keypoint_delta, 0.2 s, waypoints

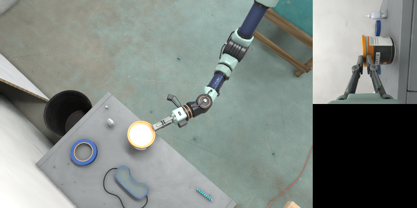R -3 1143 261, -88 -7 -47, -6 100 -3, 9. Base. Camera 1230, 0 95 30, 100 0 0

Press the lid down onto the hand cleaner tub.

R500500500499509500501492500 B500500500
